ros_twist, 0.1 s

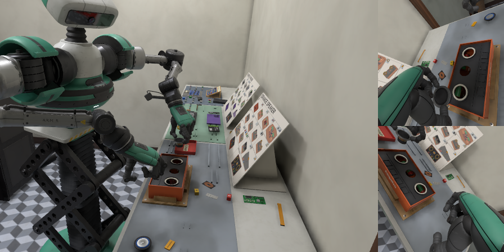R 407 -206 929, 0 0 -100, 76 65 0, 30, tips 16 16 107, 16 78 107, 6 43 74, -10 40 66, -21 39 59. L 402 79 927, 0 1 -100, -84 54 1, 25, tips 16 -19 107, 17 -74 108, 7 -45 65, -10 -42 58, -22 -41 53. Base. Camera 704 -752 1347, -28 88 -37, 94 33 5

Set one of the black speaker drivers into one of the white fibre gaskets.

right_twist: {linear: {x: 0.000, y: 0.000, z: 0.000}, angular: {x: 0.00, y: 0.00, z: 0.00}}
right_gripper: {position: 0.029}
right_thumb: {thumb_x: 0.000, thumb_y: 0.000, thumb_z: 0.000}
right_index: {index_x: 0.000, index_y: 0.000, index_z: 0.000}
right_middle: {middle_x: 0.000, middle_y: 0.000, middle_z: 0.000}
right_ring: {ring_x: 0.000, ring_y: 0.000, ring_z: 0.000}
right_little: {little_x: 0.000, little_y: 0.000, little_z: 0.000}
left_twist: {linear: {x: 0.008, y: -0.067, z: -0.132}, angular: {x: 0.01, y: 0.01, z: 0.06}}
left_gripper: {position: 0.010}
left_thumb: {thumb_x: 0.000, thumb_y: -0.010, thumb_z: 0.000}
left_index: {index_x: 0.000, index_y: 0.000, index_z: 0.000}
left_middle: {middle_x: 0.000, middle_y: 0.000, middle_z: 0.000}
left_ring: {ring_x: 0.000, ring_y: -0.001, ring_z: -0.011}
left_little: {little_x: 0.000, little_y: 0.000, little_z: 0.000}
cmd_vel: {linear: {x: 0.000, y: 0.000}, angular: {z: 0.00}}
